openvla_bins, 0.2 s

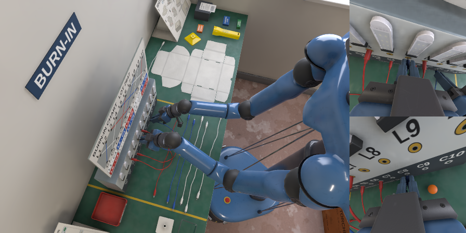R -117 18 1342, -75 30 59, 25 -70 68, 11. L -160 120 1197, -68 7 73, 27 -90 34, 11. Base. Camera 2066, 2 -43 -90

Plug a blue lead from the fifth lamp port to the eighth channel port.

120 127 129 128 128 128 0 120 126 128 128 128 128 0 127 128 128
